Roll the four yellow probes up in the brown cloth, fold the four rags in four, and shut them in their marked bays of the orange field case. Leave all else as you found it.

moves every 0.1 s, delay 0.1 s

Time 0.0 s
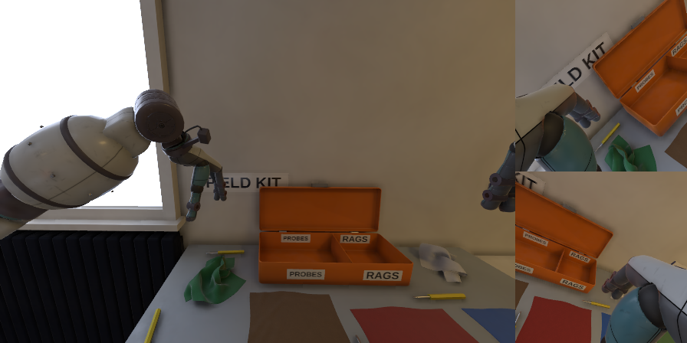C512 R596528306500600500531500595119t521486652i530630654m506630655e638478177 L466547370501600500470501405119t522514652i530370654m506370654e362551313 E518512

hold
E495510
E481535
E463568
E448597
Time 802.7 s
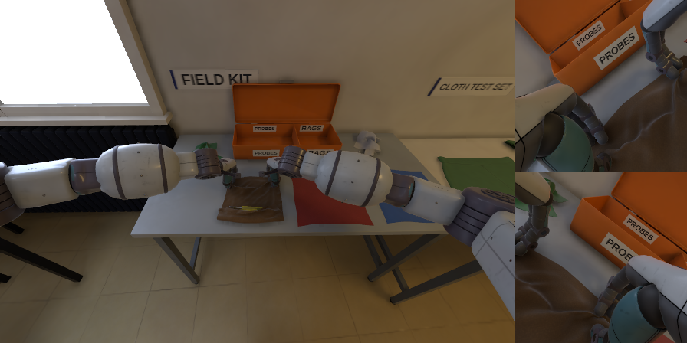C545 R516651385499600502484498599017t523545649i530579652m506586652e622587300 L469652384500600502484502401018t523456649i530421652m506413652e367568301 E500545

R500501497t498483504i500510502m499504502 L499502497t499517503i500490502m500496502
R501502498t499482503i500511502m499505502 L499502498t499518503i500489502m500495502
R501503498t499486502i500505501m500501501 L499503498i500494501m500499501
R501504498t499489501 L499504498t499510502i500499501m500500501
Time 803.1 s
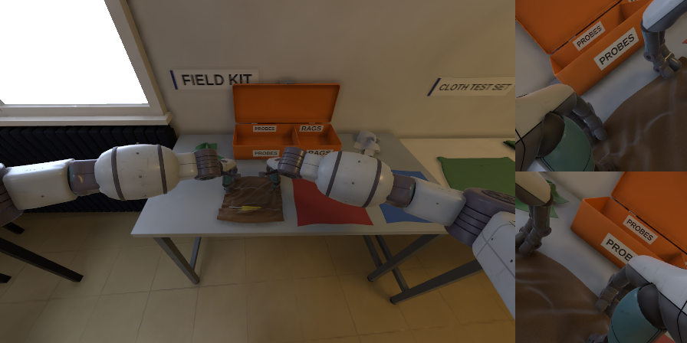C545 R516651384499600502484498599038t522531652i530590654m506591654e622588300 L469651383501600502484502401039t522470652i530410654m506409654e366568301 E500545

R501504497t499493501i500497500m500497500 L499505498t499502501i500499500
Rt500502501i500498500m500499500 L498505497t500495500i500503500m500502500
R501504498t501512499i500494499m500497499 L498505497t501486497i500509498m500505498
R501504498t502522495i500489497m500494498 L498504497t502477494i500515496m500508497
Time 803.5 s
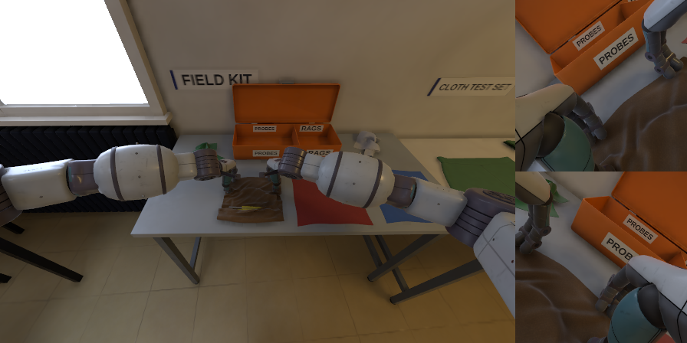C545 R516651383499600501484499599039t521529653i530588654m506589654e622588300 L469651382501600502484502401038t522469653i530411655m506411655e366568301 E500545

R501504499t503529492i500484496m500491497 Lt502473492i500516495m500509497
R500503499i500487497m500492498 L500502499i500511498
R500501498t501512496i500491498m500494499 L500501498t501490497i500507499m500505500
R501501497t500503500i500496500 L499502497t500497500
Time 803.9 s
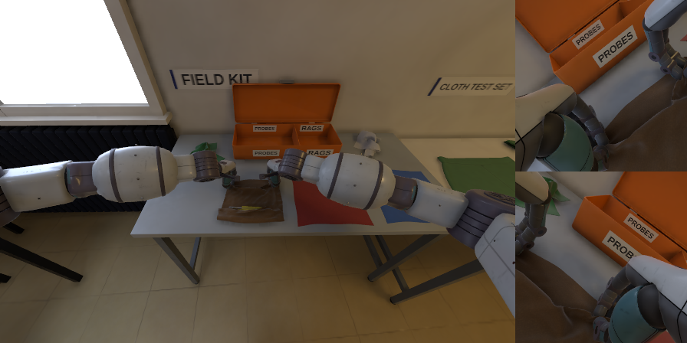C545 R516651382499600501484498599001t524555647i530574651m506579651e623588299 L469652381501600502484502401001t523445646i530426651m506421651e365568299 E500545

R501502498t499501501m500498501 L499503498i500505499m500503500
R501503498t499498501i500498500 L499503498t500501502i500503500m500502501
R500503498t499498502i500498500m500499501 L500503498t500502502
R501504498t499495502i500501501m500500501 L500504498t499504502i499500501m500500501
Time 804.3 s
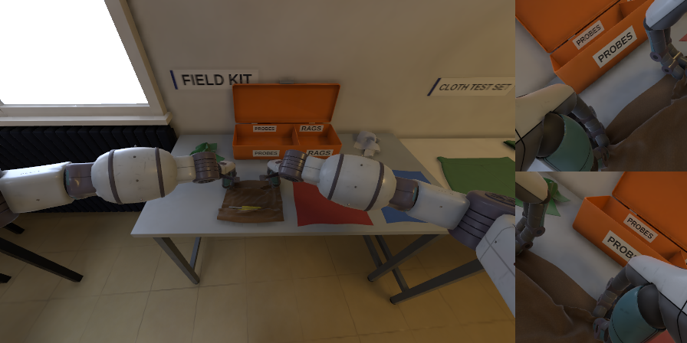C545 R516651381499600502484498599000t523554648i530573652m506576652e623588298 L469652380501600502484502401000t523446648i530427652m506424652e365568299 E500545

R501504498t500499501i500499501m500499501 L499504497t500502501i500500501m500500501
R501504498t500499501i500500501 L499504497t499503501i500499501
R501504498t501506499i500495499m500497500 L499505497t500496499i500503499m500502500
R501504498t501507498i500494498m500496499 Lt501492498i500506498m500503499
